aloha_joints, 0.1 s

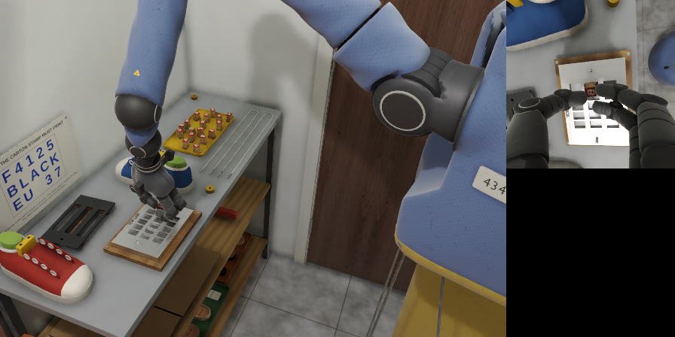R joints -11 128 -42 125 -41 3 21, 309 -743 882, -18 -16 -97, -11 98 -14, 9, tips 0 -17 159, 15 16 161, -15 14 159. Torso joints 688. Base. Camera 856 -39 1670, -64 -47 -60, -61 80 2
[-0.191, 2.227, -0.725, 2.182, -0.713, 0.046, 0.364, 0.06, 0.000, -0.017, 0.159, 0.015, 0.016, 0.161, -0.015, 0.014, 0.159, 0.688, 0.000, 0.000, 0.000]

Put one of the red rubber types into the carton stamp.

[-0.200, 2.218, -0.718, 2.183, -0.714, 0.035, 0.369, 0.04, 0.000, -0.015, 0.158, 0.015, 0.013, 0.159, -0.015, 0.013, 0.159, 0.688, 0.000, 0.000, 0.001]
